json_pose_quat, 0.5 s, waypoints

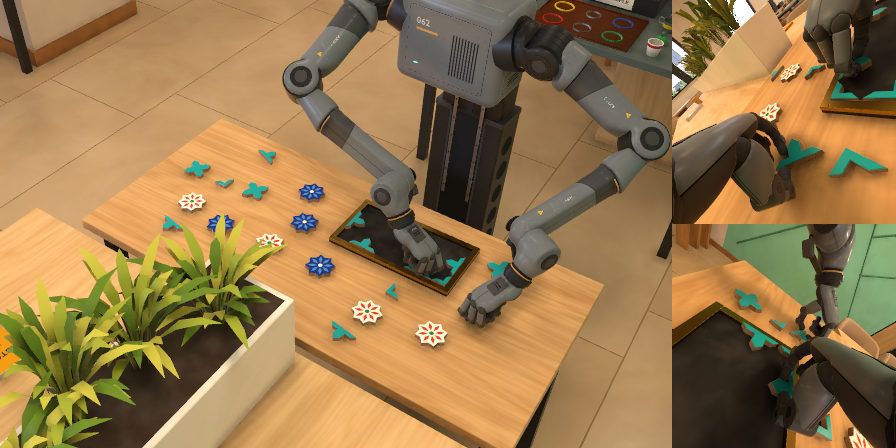R 412 155 19, 2 1 -100, 13 99 2, 7, tips 17 29 108, 25 60 109, 6 45 64, -14 43 57. L 450 341 7, 2 0 -100, -86 51 -1, 7, tips 17 -30 108, 25 -62 109, 6 -44 75, -13 -40 66. Base. Camera 1612 747 1364, -60 -43 -67, -60 80 3
{"right": {"position": [0.412, 0.155, 0.019], "rotation": [0.011, 0.063, 0.998, 0.007], "gripper": 0.007, "thumb": [0.017, 0.029, 0.108], "index": [0.025, 0.060, 0.109], "middle": [0.006, 0.045, 0.064], "ring": [-0.014, 0.043, 0.057]}, "left": {"position": [0.450, 0.341, 0.007], "rotation": [0.008, -0.496, 0.868, -0.002], "gripper": 0.007, "thumb": [0.017, -0.030, 0.108], "index": [0.025, -0.062, 0.109], "middle": [0.006, -0.044, 0.075], "ring": [-0.013, -0.040, 0.066]}, "base": [0.000, 0.000, 0.000]}

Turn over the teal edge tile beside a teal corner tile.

{"right": {"position": [0.412, 0.155, 0.023], "rotation": [0.012, 0.064, 0.998, 0.007], "gripper": 0.011, "thumb": [0.017, 0.026, 0.108], "index": [0.025, 0.063, 0.109], "ring": [-0.013, 0.043, 0.057]}, "left": {"position": [0.451, 0.341, 0.007], "gripper": 0.000, "thumb": [0.017, -0.036, 0.107], "index": [0.024, -0.053, 0.109], "middle": [0.006, -0.044, 0.074]}}
